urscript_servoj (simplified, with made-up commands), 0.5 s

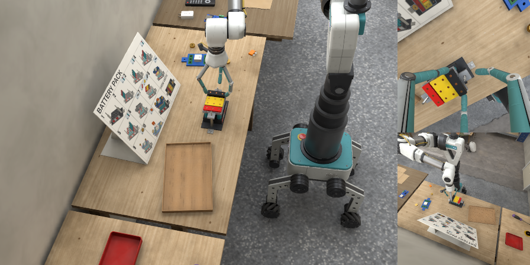R joints 115 8 -106 110 104 -71 -108, 476 128 890, 1 1 -100, -90 -43 -1, 73, tips 0 -45 199, 33 19 199, -39 24 199. Torso joints 280. Base. Camera 269 1323 2176, 15 -60 -79, -98 -17 -6
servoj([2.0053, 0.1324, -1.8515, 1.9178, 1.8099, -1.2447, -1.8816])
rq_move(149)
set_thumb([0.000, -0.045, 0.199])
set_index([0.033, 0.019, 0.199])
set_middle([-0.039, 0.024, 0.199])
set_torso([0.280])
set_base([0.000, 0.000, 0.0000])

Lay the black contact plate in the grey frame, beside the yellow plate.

servoj([1.9982, 0.1141, -1.8595, 1.9030, 1.8063, -1.2538, -1.8793])
rq_move(170)
set_thumb([0.000, -0.039, 0.198])
set_index([0.032, 0.019, 0.198])
set_middle([-0.033, 0.016, 0.198])
